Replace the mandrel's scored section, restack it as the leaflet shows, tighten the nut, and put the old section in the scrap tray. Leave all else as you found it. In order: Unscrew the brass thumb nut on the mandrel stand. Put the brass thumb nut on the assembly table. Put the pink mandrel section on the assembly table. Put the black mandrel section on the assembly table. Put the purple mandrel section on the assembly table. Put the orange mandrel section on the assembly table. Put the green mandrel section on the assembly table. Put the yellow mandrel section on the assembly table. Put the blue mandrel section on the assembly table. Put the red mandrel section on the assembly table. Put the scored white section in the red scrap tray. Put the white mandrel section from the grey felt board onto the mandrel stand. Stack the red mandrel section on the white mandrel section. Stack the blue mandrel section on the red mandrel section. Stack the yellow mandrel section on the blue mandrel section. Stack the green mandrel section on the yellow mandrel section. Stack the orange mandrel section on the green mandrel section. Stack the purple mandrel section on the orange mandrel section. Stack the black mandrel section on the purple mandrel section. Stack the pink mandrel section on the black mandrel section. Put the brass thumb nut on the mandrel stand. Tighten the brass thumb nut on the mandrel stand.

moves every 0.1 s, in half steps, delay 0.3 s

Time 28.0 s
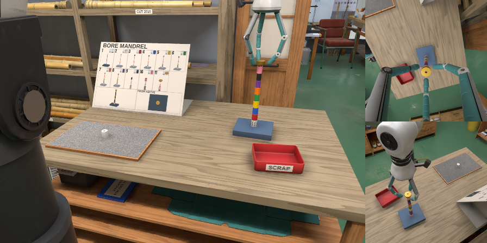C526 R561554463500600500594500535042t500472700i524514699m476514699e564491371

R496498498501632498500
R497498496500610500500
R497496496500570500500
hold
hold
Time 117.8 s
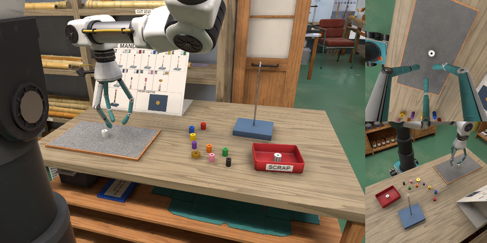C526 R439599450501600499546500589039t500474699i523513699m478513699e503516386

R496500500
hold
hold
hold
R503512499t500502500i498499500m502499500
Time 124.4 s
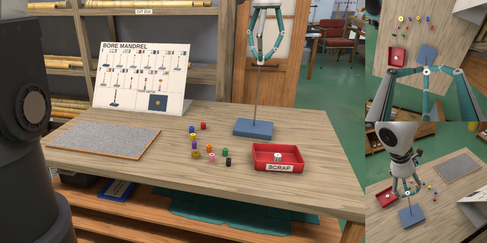C526 R562551463500600500545500589015t500487698i514507699m489507698e566486371

R493636488538500481500
R493640488538500481500
R494636490529500485500
R496630494e479552474
R499622497e470544497
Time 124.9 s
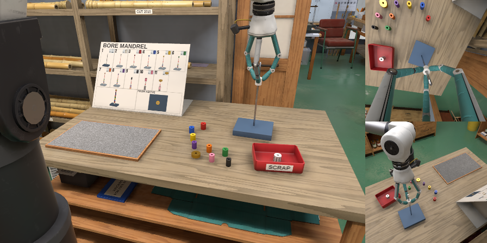C526 R562571463510598518544479587015t500486698i514507699m489507698e571495359

R498614499t501511497i478490491
R498592499
R498566499
R499536497
Rt501510497i478489490m516490492
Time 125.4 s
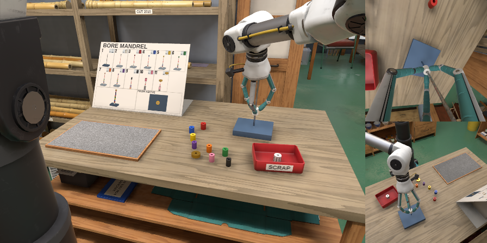C526 R561598462516594530543466584015t500487698i515507699m490508699e567506353

hold
hold
R500502500502504501500t501507498i483492493m512493495
R500502500503508504500t500502499i494497498m504497498
Rt500499500i501500500m499500500
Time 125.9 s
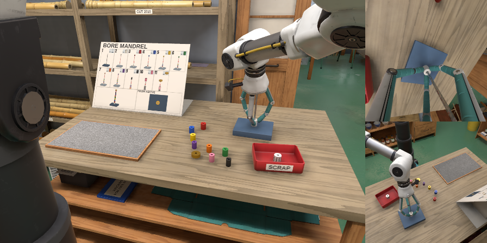C526 R561607462516594530543466584015t500487697i514508699m489508699e563510354

R498498499t500499500m499501500
R495478491501498498500t500498500i501501500m499501500
R486456478499494497500t500498500i501501500m498501500
R472452447499492497500t500494501i504503500m494503500
R454464416t500489502i508505500m490505501
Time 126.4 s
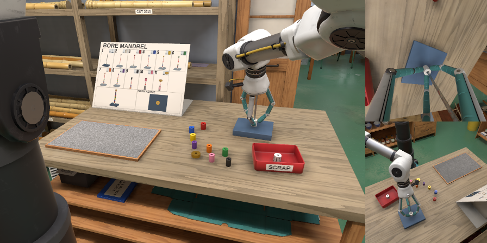C526 R562607462515594530546466582019t500486697i516509699m488508699e563510354

R434478397496498500500m490504501e540486435
R419482405492500503500t500494501i504502500
R403488457483500507500m498501500
R390492520473500514500
R383496577464500518500t500499500i499500500
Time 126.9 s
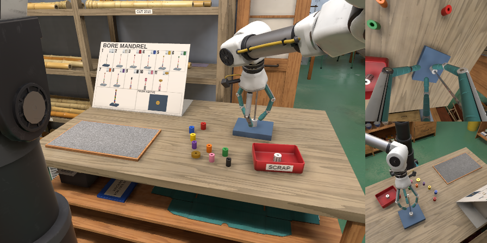C526 R556600451515594531543466584040t500475699i524514700m478513700e570507344

R381498604462500519500
R386508607465500517500
R397520599473500514500
R415530579482500509500
R436534558
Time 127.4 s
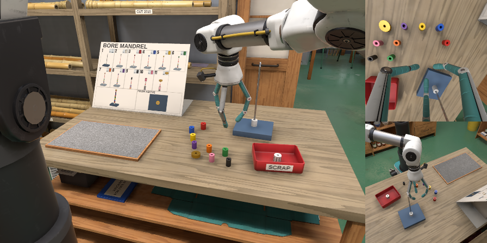C526 R534600453507599513545485588044t500472699i525514700m476514700e559510359

R464526534
hold
R496502503
hold
hold
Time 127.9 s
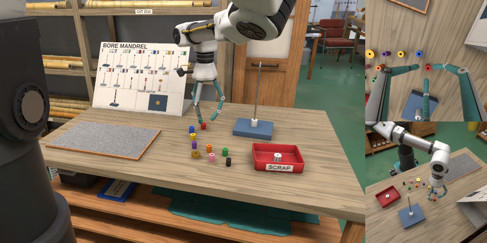C526 R516606469500600499546501589044t500472699i524514700m476514700e534510381

hold
R499510497t500505500i495497500m505497500
R501522498t500511500i490494500m510494500
R501530498t500512500i490494500m511493500
R499526497t500501500i498499500m502498500
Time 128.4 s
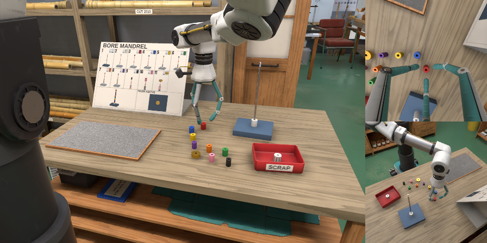C526 R516607469500600500545500589044t500472699i524514700m476514700e533510382

Rt500506498i492495497m508495497
Rt500503500i498499500m503499500
R498498499i497498501
Rt500503499i494497498m506497498
Rt500509496i486492494m514492494
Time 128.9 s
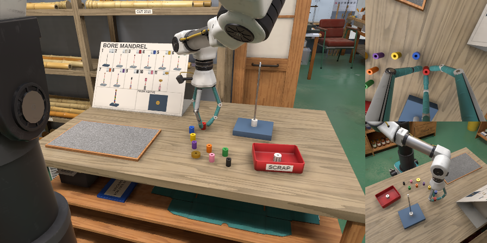C526 R517612469500600500546500589020t500482699i514508699m486508699e530511382

Rt500514494i480488490m520488490
R499492497m519490492
R499482497i481489492e509490504
R499456497e524484501
R504426497e541476498
